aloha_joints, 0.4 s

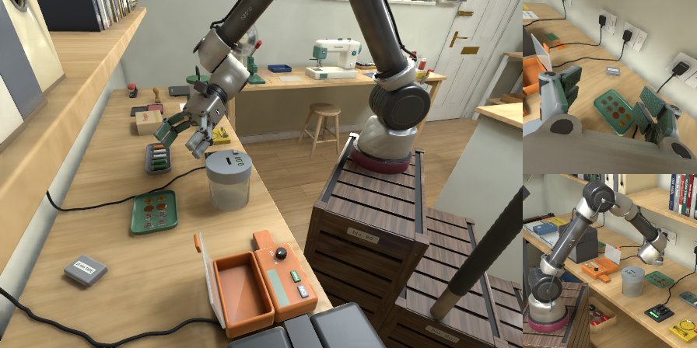R joints -27 29 108 92 50 54, 697 353 191, 6 88 -46, 99 -10 -7, 94. Camera 293 750 480, 35 -75 -56, -89 -45 4
[-0.469, 0.506, 1.892, 1.597, 0.867, 0.944, 0.84]

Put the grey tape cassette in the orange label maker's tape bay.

[-0.585, 0.703, 1.659, 1.571, 0.780, 1.069, 0.84]
